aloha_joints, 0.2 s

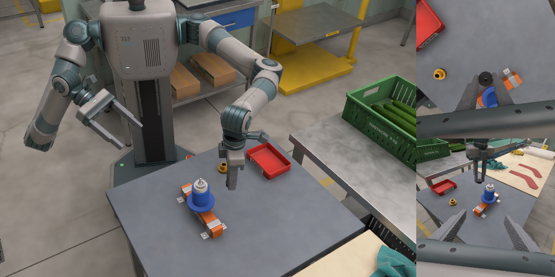R joints 47 25 -21 130 -117 91 13, 590 -58 236, 48 69 -54, 81 -59 -4, 95. L joints 89 30 -79 67 -95 100 122, 748 254 135, 0 0 -100, 100 -9 0, 33. Torso joints 650. Base. Camera 1549 45 1049, -74 12 -66, 16 99 1
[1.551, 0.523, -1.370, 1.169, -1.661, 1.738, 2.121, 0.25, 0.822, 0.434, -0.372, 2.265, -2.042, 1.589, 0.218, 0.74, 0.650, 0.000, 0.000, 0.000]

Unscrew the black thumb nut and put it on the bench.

[1.500, 0.583, -1.385, 1.193, -1.681, 1.681, 1.882, 0.19, 0.943, 0.290, -0.552, 2.141, -2.243, 1.692, 0.366, 0.74, 0.650, 0.000, 0.000, 0.000]
